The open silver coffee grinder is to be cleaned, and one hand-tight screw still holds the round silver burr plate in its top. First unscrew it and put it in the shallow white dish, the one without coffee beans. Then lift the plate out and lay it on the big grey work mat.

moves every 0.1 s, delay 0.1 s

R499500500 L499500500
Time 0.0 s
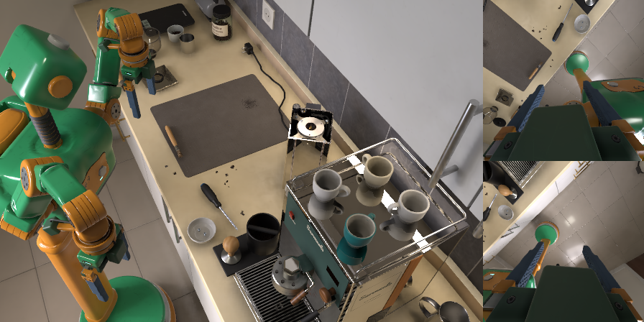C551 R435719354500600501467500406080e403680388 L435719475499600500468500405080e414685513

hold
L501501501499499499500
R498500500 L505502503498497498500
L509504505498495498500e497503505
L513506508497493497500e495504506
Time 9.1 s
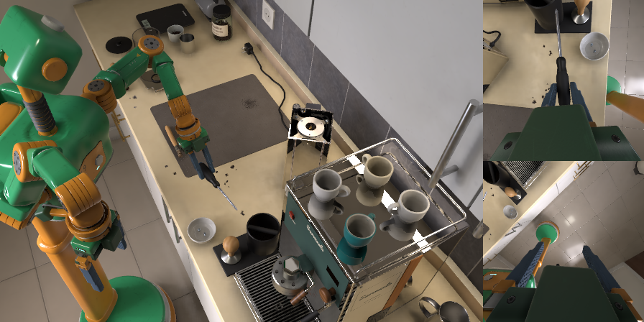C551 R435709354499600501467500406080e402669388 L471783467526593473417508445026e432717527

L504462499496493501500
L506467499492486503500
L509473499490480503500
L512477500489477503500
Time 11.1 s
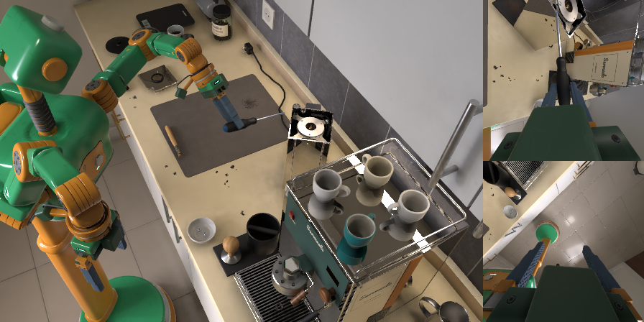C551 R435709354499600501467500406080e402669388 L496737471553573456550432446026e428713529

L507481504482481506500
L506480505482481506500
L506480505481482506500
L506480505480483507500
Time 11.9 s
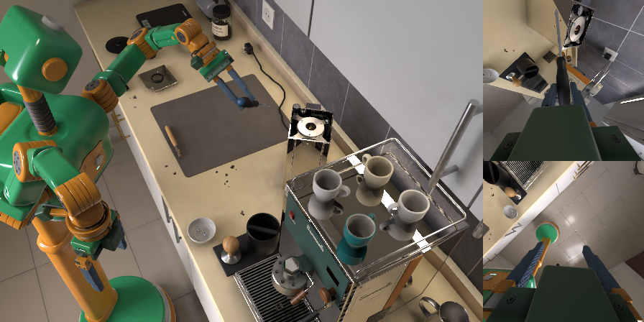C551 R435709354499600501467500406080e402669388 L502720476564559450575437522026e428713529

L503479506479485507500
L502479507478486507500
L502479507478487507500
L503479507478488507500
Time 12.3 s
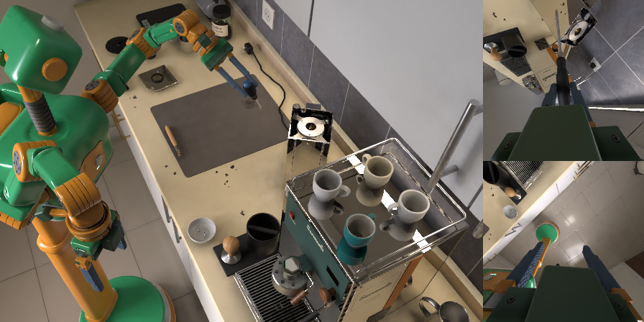C551 R435709354499600501467500406080e402669388 L505711479569550448572458556026e427712529

L505479507477488508500
L509480507478488508500
L516483507481489506500
L523487506485491505500
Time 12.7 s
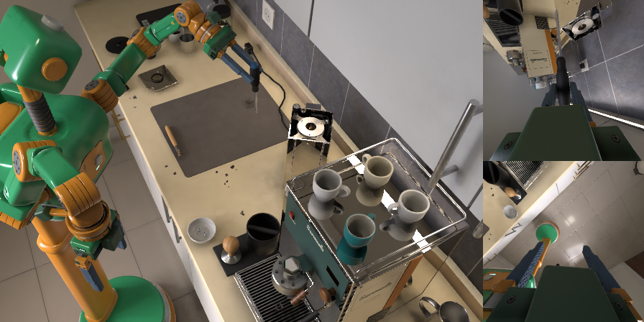C551 R435708355500600501467500406080e402669388 L509703483573541446563489577026e428712529

L530491505491494503500e516489489
L536495505e520484485
L542497505
L545499504
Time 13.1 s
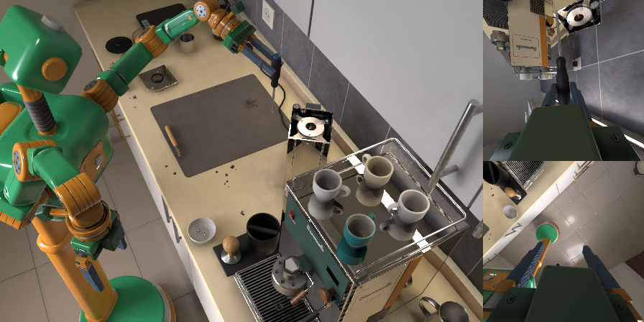C551 R435709354500600501467500406080e402669388 L523700485575539446558501581026e435707524

L539507503
L527515502
L513513501
hold
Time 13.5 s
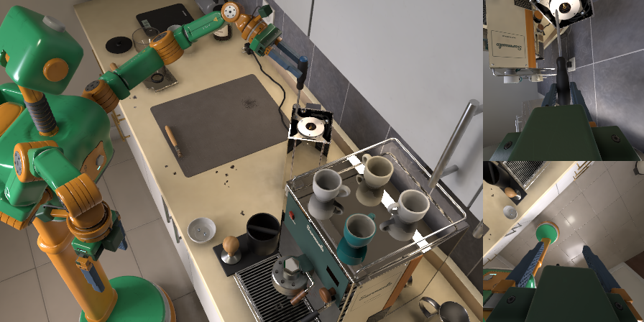C551 R435709354499600501467500406080e402669388 L539704486575538447558501582026e446702512

L497500500500500499500
hold
hold
hold
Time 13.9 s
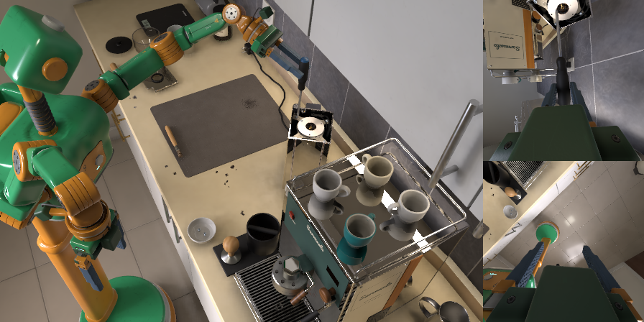C551 R435708355500600501467500406080e402669388 L539704487576538447558500582026e447703512

hold
hold
L497499498
hold
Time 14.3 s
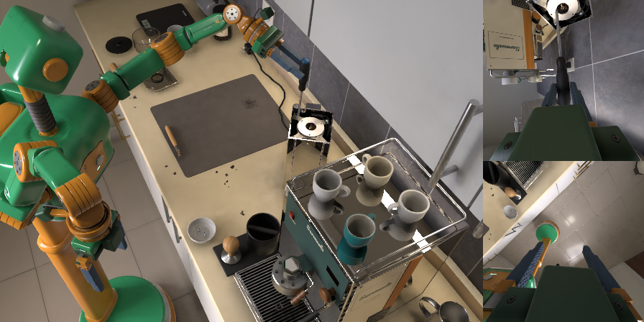C551 R435709354499600501467500406080e402669388 L539704487576538447558500582026e447703512

hold
hold
L498505498
L498511498
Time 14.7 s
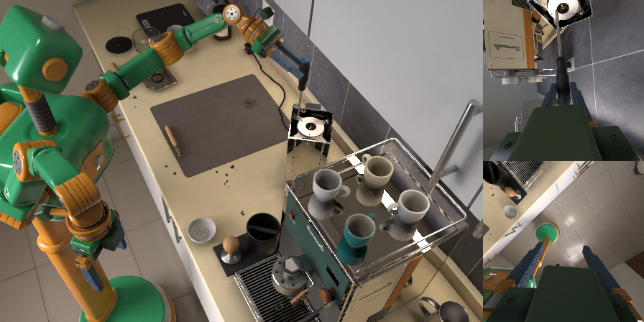C551 R435708354499600501467500406080e402669388 L539705486576538447558500582026e447703512

L497508499
hold
hold
hold
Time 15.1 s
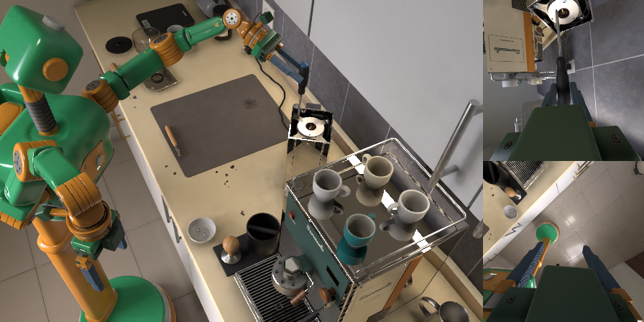C551 R435708355499600501467500406080e402669388 L539708486576538447558500582026e446705514

hold
L498500499
hold
L498500500
L501502503
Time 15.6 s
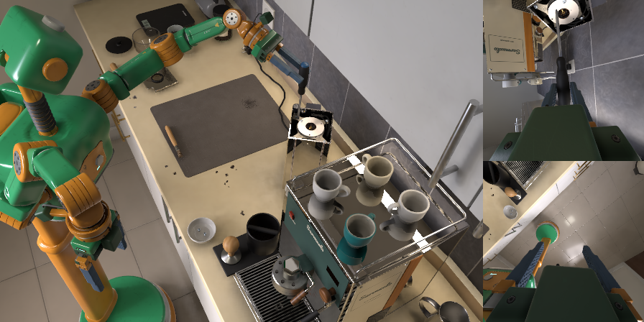C551 R435708354499600501467500406080e402669388 L539708486576538447558500582026e446705513

L503505507
L504505507
L503504505
L500502502
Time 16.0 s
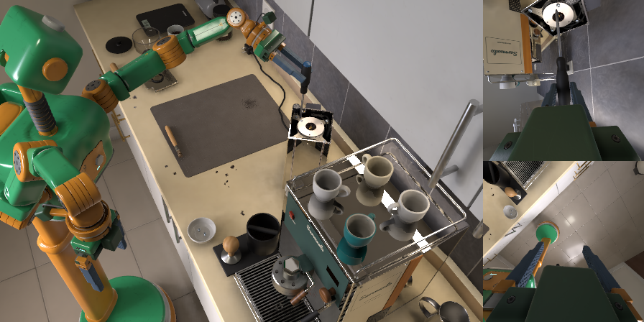C551 R435708355500600501467500406080e402669388 L541710489576538446558500582026e448704511

hold
hold
hold
hold
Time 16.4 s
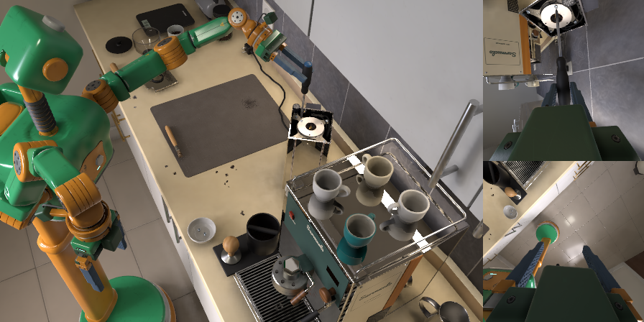C551 R435708354499600501467500406080e402669388 L542710490576538447558500582026e449704509

hold
L496499499
hold
hold
hold
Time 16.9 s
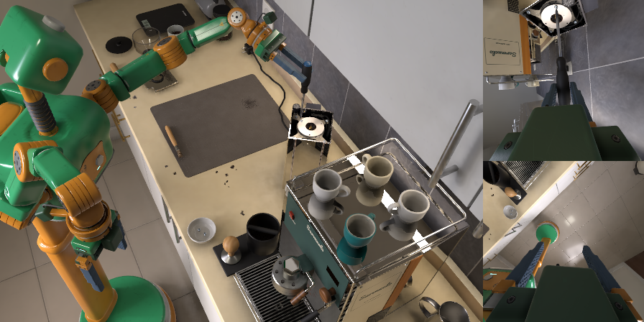C551 R435708354499600501467500406080e402669388 L542710490576538447558500582026e449704510

L497500498
L498501497
L499502497
L499503498
L498503498
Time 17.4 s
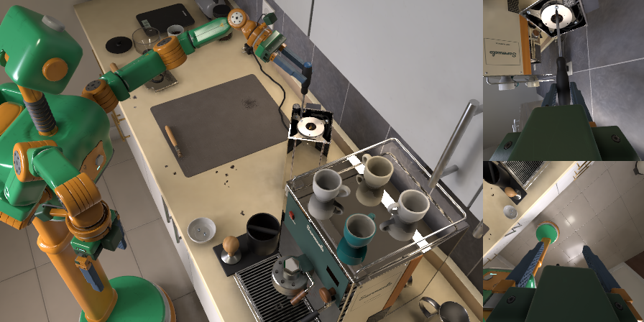C551 R435708354499600501467500406080e402669388 L542711490576538447558500582026e449705510

L498503498
L498503498
L498503498
L497499499
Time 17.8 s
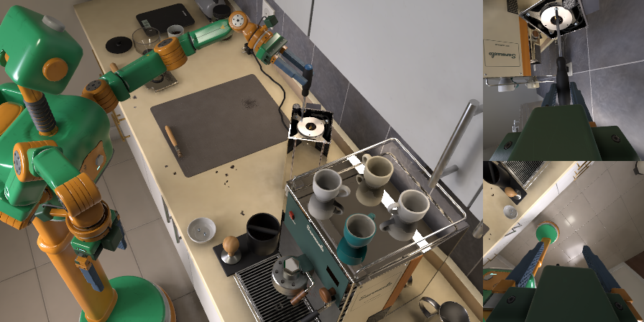C551 R435708354499600501467500406080e402669388 L542712489576537447558500582026e449705510

hold
hold
hold
hold
